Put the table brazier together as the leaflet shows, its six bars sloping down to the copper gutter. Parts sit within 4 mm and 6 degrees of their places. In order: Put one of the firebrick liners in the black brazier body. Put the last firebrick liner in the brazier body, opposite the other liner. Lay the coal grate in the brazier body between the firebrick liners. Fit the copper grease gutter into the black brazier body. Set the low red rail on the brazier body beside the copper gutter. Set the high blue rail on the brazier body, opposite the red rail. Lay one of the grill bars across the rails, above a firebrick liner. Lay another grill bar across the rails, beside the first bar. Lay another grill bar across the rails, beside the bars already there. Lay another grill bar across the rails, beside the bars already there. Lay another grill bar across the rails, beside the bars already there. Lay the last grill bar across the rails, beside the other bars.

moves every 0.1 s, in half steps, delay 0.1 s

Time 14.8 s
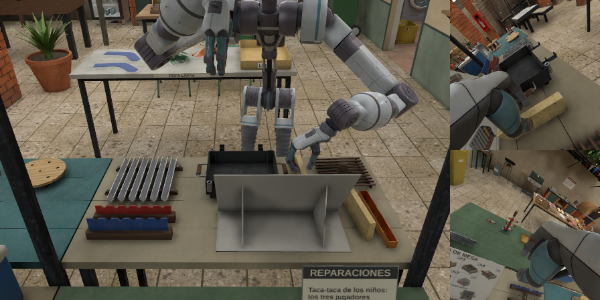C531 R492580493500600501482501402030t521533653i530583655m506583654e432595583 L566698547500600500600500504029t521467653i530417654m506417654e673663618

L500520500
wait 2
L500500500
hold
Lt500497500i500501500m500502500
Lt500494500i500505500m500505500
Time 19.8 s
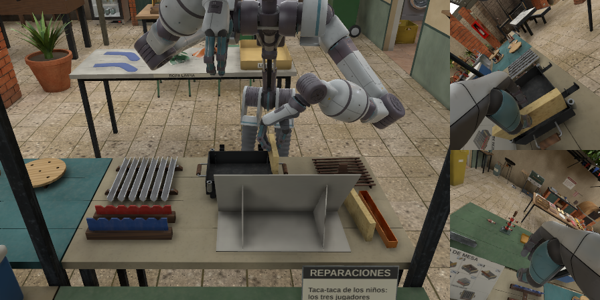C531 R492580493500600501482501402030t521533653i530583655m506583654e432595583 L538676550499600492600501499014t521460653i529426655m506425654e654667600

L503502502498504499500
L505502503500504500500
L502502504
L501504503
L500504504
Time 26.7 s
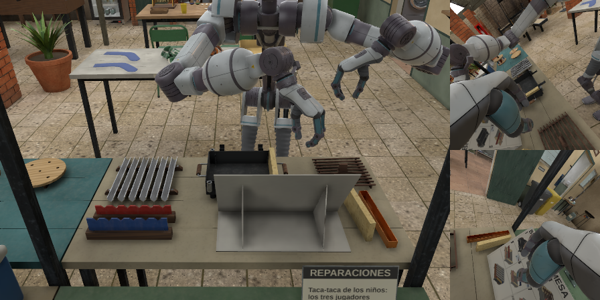C531 R562648507499600501577501436030t521533653i530583655m506583654e453628580 L604630563499600500600501499030t521467653i530417655m506417655e702622631

R608592484498438499500
R607594481498440499500
R607594481499442497500e625508483
R604598483501448498500e625480480
R589596484498456499500e615460481
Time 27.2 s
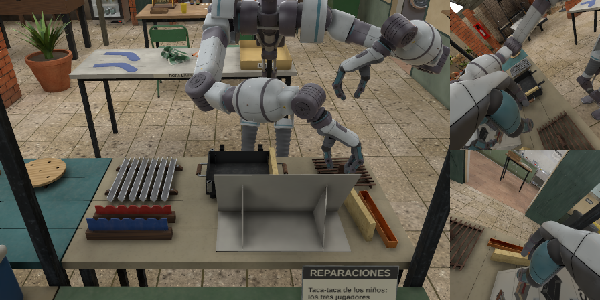C531 R590673503500600501599501486030t521533653i530583655m506583654e484631575 L604630563500600500600500499030t521467653i530417655m506417655e702622631

R571588483498464499500e611458488
R546574486498476499500e586472496
R524558491498486499500e558488500
R508530495497494501500e525496501
Re506500501
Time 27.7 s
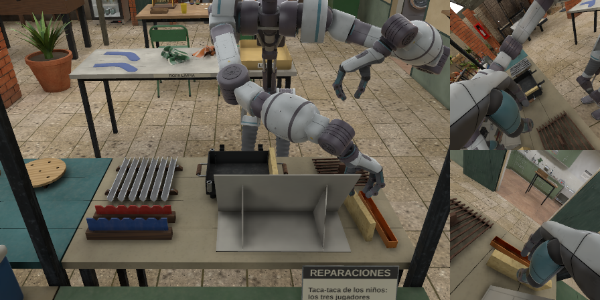C531 R604693500500600501599500511030t521533653i530583655m506583654e505625574 L605630563499600500600501499030t521467653i530417655m506417655e702622631

R500500500498500499500
hold
hold
R500500500
hold
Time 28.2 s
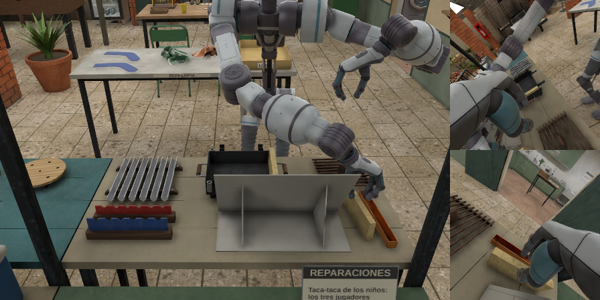C531 R604693500500600500599500511030t521533653i530583655m506583654e504625574 L604630563499600500600501499030t521467653i530417655m506417655e702622631

R501504498
R503512490
R506522487
R505530491
R504530498
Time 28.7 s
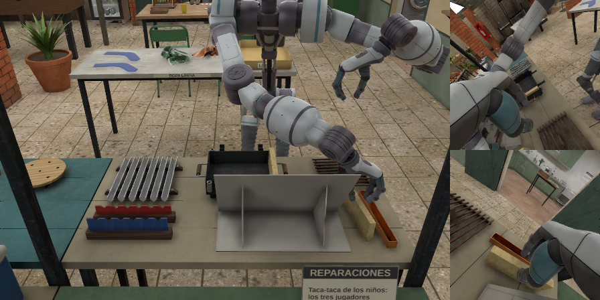C531 R605696498500600501599500511030t521533653i530583655m506583654e509627576 L604630563499600500600501499030t521467653i530417655m506417655e702622631

R500524500
R497514498
hold
hold
R502500501
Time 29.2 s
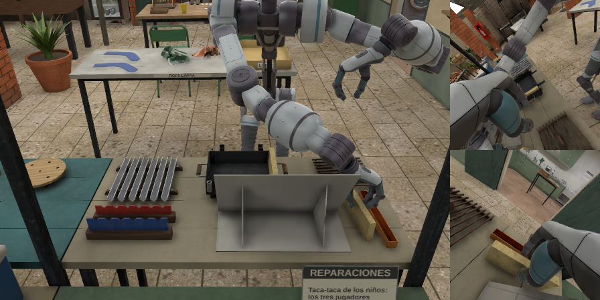C531 R605701498500600500599500511030t521533653i530583655m506583654e511628576 L604630563499600500600501499030t521467653i530417655m506417655e702622631

hold
Rt500503500i500497500m500497500
Rt500505500i500495500m500496500
Rt500505500i500495500m500496500
Rt500504500i500494500m500496500
